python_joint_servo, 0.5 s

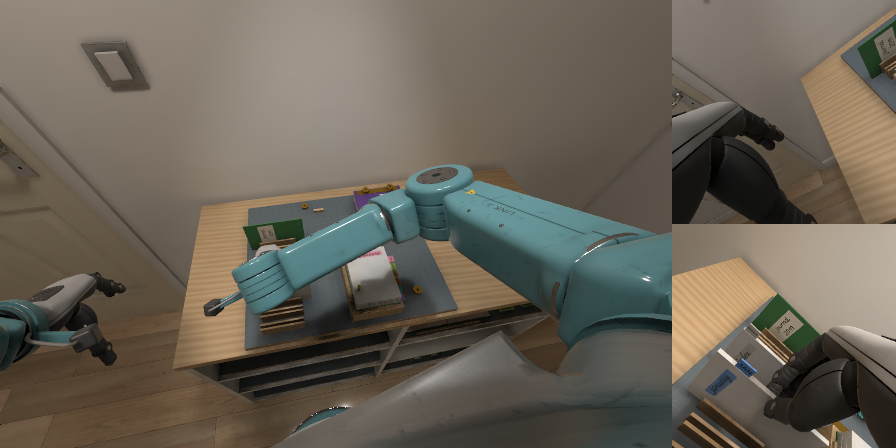R joints 68 14 -98 106 26 -96 108, 422 -17 137, 1 0 -100, 98 -22 1, 0, tips 15 39 124, 24 54 125, 7 54 125. L joints 15 32 -14 138 21 -102 33, 400 237 236, 0 0 -100, -100 0 0, 96, tips 15 12 123, 21 -106 124, 4 -106 125. Torso joints 373. Base. Head -23 50. Camera 118 -30 664, 59 -25 -77, -39 -92 0
right.servo_j([1.186, 0.243, -1.709, 1.845, 0.447, -1.670, 1.882])
right.gripper.move(0.000)
right.move_thumb(0.015, 0.039, 0.124)
right.move_index(0.024, 0.054, 0.125)
right.move_middle(0.007, 0.054, 0.125)
left.servo_j([0.265, 0.555, -0.242, 2.414, 0.369, -1.780, 0.572])
left.gripper.move(0.096)
left.move_thumb(0.015, 0.012, 0.123)
left.move_index(0.021, -0.106, 0.124)
left.move_middle(0.004, -0.106, 0.125)
torso.move(0.373)
base.move(0.000, 0.000, 0.000)
head.move(-0.405, 0.880)

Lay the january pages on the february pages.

right.servo_j([1.379, 0.296, -1.517, 1.949, 0.795, -1.825, 1.878])
right.move_thumb(0.017, 0.055, 0.119)
right.move_index(0.022, 0.046, 0.123)
right.move_middle(0.006, 0.048, 0.122)
left.servo_j([0.268, 0.554, -0.243, 2.416, 0.370, -1.785, 0.572])
torso.move(0.372)
head.move(-0.403, 0.880)
